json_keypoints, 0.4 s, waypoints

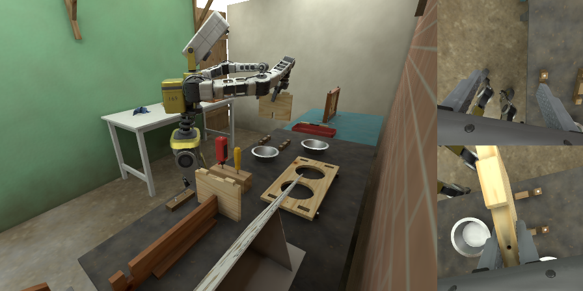R 503 8 306, -22 21 -95, 70 71 -1, 18. L 510 270 261, 0 0 -100, 50 -87 0, 76. Base. Camera 68 -1170 561, 7 91 -40, 99 -10 -4
{"right": {"points": [529.9, -17.2, 420.0, 489.9, -5.6, 305.9, 516.6, 21.4, 305.6]}, "left": {"points": [510.1, 269.7, 381.4, 534.0, 228.1, 261.4, 486.0, 311.1, 261.3]}, "base": [0.0, 0.0, 0.000]}

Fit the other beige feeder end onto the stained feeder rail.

{"right": {"points": [529.3, -16.5, 484.6, 495.9, 1.6, 370.3, 509.9, 15.8, 370.2]}, "left": {"points": [509.7, 269.9, 381.6, 533.7, 228.3, 261.7, 485.7, 311.3, 261.6]}}
